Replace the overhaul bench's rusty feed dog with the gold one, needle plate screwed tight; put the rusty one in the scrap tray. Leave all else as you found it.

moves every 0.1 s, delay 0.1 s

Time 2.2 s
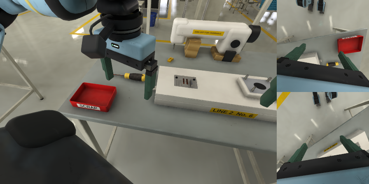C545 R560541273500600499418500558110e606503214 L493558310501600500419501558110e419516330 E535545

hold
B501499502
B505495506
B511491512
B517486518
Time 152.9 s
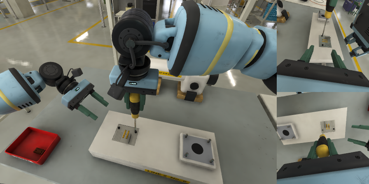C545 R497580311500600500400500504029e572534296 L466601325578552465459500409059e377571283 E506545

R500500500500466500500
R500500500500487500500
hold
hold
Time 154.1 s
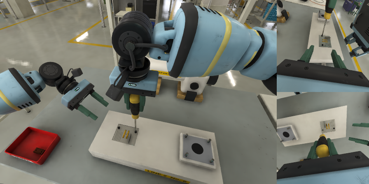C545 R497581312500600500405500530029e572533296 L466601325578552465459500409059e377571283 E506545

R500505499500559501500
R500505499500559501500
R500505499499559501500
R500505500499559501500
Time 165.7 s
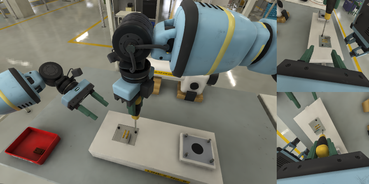C545 R497581311500600501559499581029e573529295 L466601324578552465459500409059e377571283 E506545

R499504500500526501500
R499504500499526501500
R499504500499526501500
R499504500500525501500
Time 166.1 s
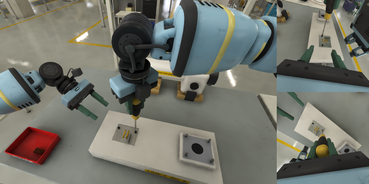C545 R497581311500600501585499553029e573528295 L466601324578552465459500409059e376571283 E506545

R499504500500526501500e499495499
R499504500500526501500e498495499
R499504500500526501500e499496499
R499504500500526501500
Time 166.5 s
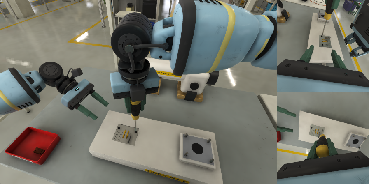C545 R497582311500600501599499517029e572526294 L466601325578552465459500409059e377571283 E506545

R499504500500526501500
R498504500500526501500
R498504501499526501500
R499503501499525501500
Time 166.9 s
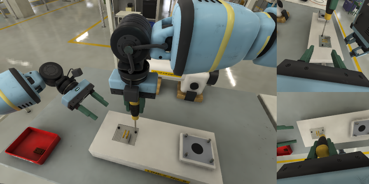C545 R497582311501600501598499478029e572524294 L466601325578552465459500409059e377571283 E506545

R499503500500525501500
R499503500500526501500
R499503500500526501500
R499503501500526501500
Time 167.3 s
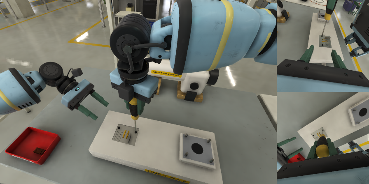C545 R497582311501600500583500444029e571522293 L466601325578552465459500409059e377571283 E506545

R499503501500526501500
R499503501500527501500e499494498
R499503501500526501500
R499503501500520501500
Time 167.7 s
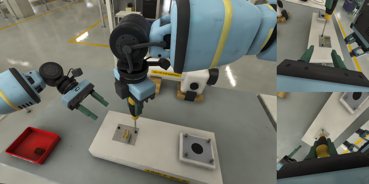C545 R496582311501600500556500417029e571520293 L466601325578552465459500409059e377571283 E506545

R499503501500513501500
R500500500500500500500
hold
R500500500500498500500
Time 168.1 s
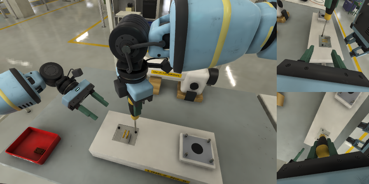C545 R496582311501600500548500412029e570519292 L466601325578552465459500409059e377571283 E506545

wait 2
R500501501
R500502501
R500502500500504500500
R500502500500508500500
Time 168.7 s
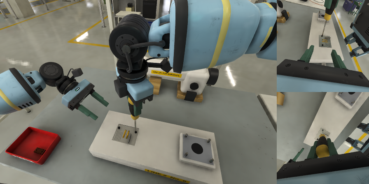C545 R496582311501600500548499412029e570520293 L466601325578552465459500409059e377571283 E506545

R500502500500509500500
R500502500500509500500
R500502500500510500500
R500502500500510500500
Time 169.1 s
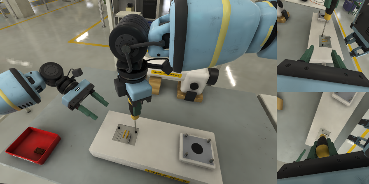C545 R496582311501600500538500407029e570519292 L466601325578552465459500409059e377571283 E506545

R500502500500508500500
R500502501500506500500
R500502501500505500500
R500502500500504500500
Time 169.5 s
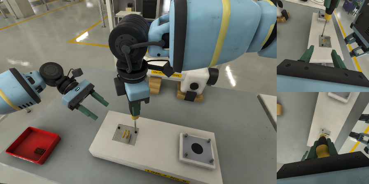C545 R496582311501600500529500404029e570518292 L466601325578552465459500409059e377571283 E506545

R500502500500504500500
R500502500500505500500
R500502500500505500500
R500502500500505500500
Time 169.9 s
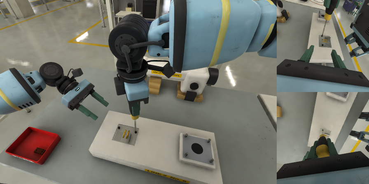C545 R496582311501600500525500403029e570518292 L466601325578552465459500409059e377571283 E506545

R500502500500505500500
R500502501500504500500
R500502501500504500500
R500502500500505500500
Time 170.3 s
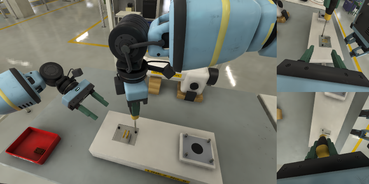C545 R496582311501600500521500402029e570518292 L466601325578552465459500409059e377571283 E506545

R500502500500505500500
R500502500500505500500
R500502500500505500500
R500502500500505500500
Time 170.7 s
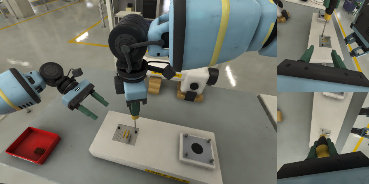C545 R496582311501600500516500401029e570518292 L466601325578552465459500409059e377571283 E506545

R500502500500505500500
R500502500500505500500
R500502500500505500500
R500502501500505500500
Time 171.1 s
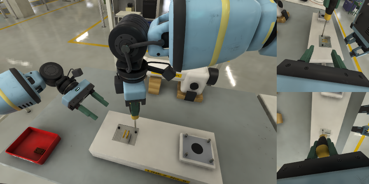C545 R496582311501600500511500401029e570517292 L466601325578552465459500409059e377571283 E506545

R500502501500504501500
R500502500500505501500
R500502500500505500500
R500502500500505500500
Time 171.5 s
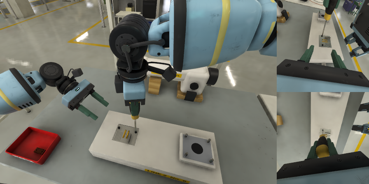C545 R496582311501600500507500400029e570517292 L466601325578552465459500409059e377571283 E506545

hold
hold
R500501500500499500500
R500499500500497500500
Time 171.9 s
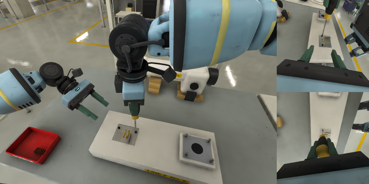C545 R496582311501600500505500400029e570517292 L466601325578552465459500409059e377571283 E506545

R500495500
R500490500500495500500
R501485500500476501500
R501484499500455501500
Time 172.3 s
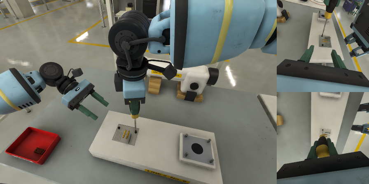C545 R496580311501600500510500400029e570516291 L466601325578552465459500409059e377571283 E506545

R502490499501446500500
R501497500501445500500
R499501501500444500500
R498500501500444499500
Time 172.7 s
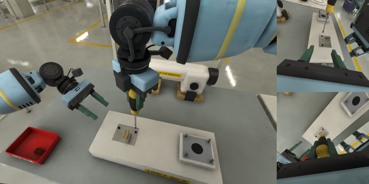C545 R497576311500600500575501434029e572519292 L466601325578552465459500409059e377571283 E506545

R496500502501444499500
R494500502501444500500
R493500503500444500500
R492500505500444500500
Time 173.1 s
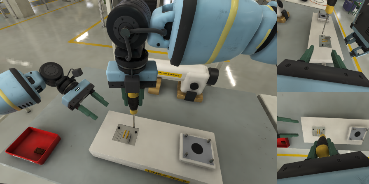C545 R495576312500600500599500512029e571525294 L466601325578552465459500409059e377571283 E506545

R491500506501444499500
R489500505501444499500
R488500506500444500500
R488500506500444500500
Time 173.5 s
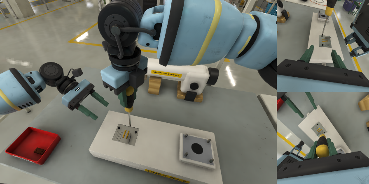C545 R491576314500600500556500583029e566529296 L466601325578552465459500409059e377571283 E506545

R489500506501444500500
R489500506501445500500
R489500505500444499500
R490500505500443499500
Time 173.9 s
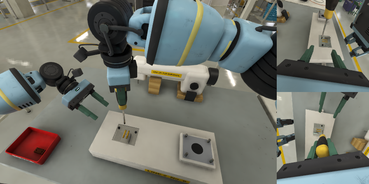C545 R486576317499600500476499597029e560532297 L466601325578552465459500409059e377571283 E506545

R491500504500444500500
R493500504501444500500
R495500502501444500500
R496500501500444499500
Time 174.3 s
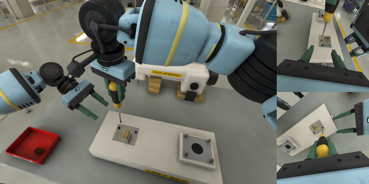C545 R482576319500600500411499545029e555534297 L466601325578552465459500409059e377571283 E506545

R498500501500444499500
R499500500500444500500
R499500499500444500500
R499500499500448500500
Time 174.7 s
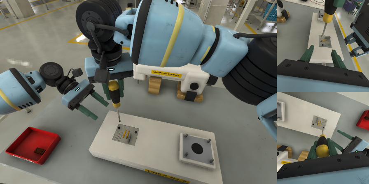C545 R481576319500600500407500463029e554536297 L466601325578552465459500409059e377571283 E506545

R500500500500467499500
hold
R500500500501498500500
hold
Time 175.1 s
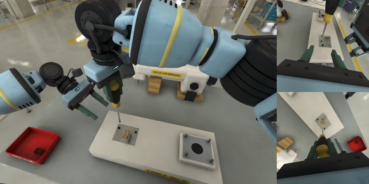C545 R481576319500600500436500423029e553536297 L466601325578552465459500409059e377571283 E506545

hold
R498506494
R496512489
R496510492
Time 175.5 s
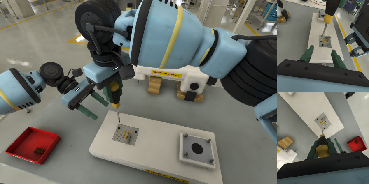C545 R480577318500600500437500423029e554537297 L466601325578552465459500409059e377571283 E506545

R498505497
R500506500
R500507500499504500500
R500505500499524500500
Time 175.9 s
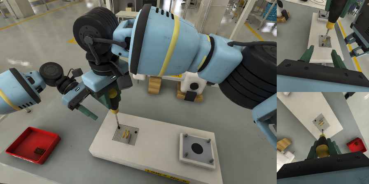C545 R480581316500600501437500423029e554539297 L466601325578552465459500409059e377571283 E506545

R500503500500546500500
R500503500500557500500
R500503501499559501500
R501503501499559501500
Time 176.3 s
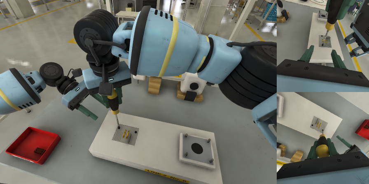C545 R480581316501600501405501470029e553539297 L466601325578552465459500409059e377571283 E506545

R500503500500559501500e502496500
R500503500500559500500
R500503500499559500500
R500503500499559501500
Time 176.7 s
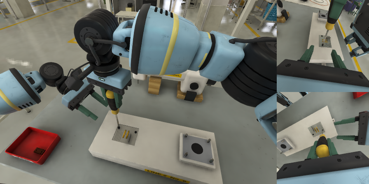C545 R480581316501600500416501554029e554537297 L466601325578552465459500409059e377571283 E506545

R500503499500559501500
R500503499500559500500
R500503500499559500500
R500503500499559501500
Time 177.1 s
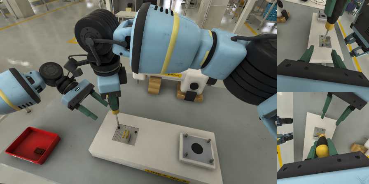C545 R480581316501600500489500599029e554535297 L466601325578552465459500409059e377571283 E506545

R500503499500559501500
R499503499500559500500e503493498
R499503499500559500500
R499503499500559500500
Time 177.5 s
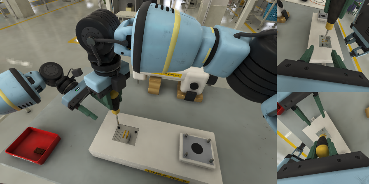C545 R480581316500600499570501572029e555533297 L466601325578552465459500409059e377571283 E506545

R499503500500559501500
R499503500499559501500
R499503500500559501500
R499503500500559501500
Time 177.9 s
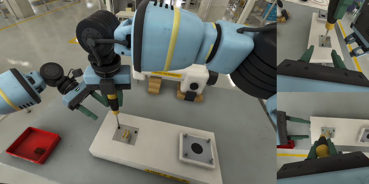C545 R480582316500600499600500492029e555531296 L466601325578552465459500409059e377571283 E506545

R499503500500559501500
R498503500500559500500
R498502501499555500500e498490497
R499498501499534500500
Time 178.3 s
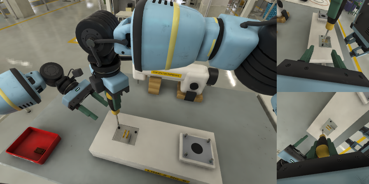C545 R480582316500600500557500418029e554527295 L466601325578552465459500409059e377571283 E506545

R499494500500509500500
R499494499500478500500
R500497500500454500500
R501500500500444500500
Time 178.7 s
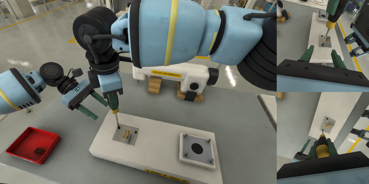C545 R479580316500600499544499410029e554525295 L466601325578552465459500409059e377571283 E506545

R501500500501443500500
R501500500501442500500
R501500500500443500500
R501500500500442500500
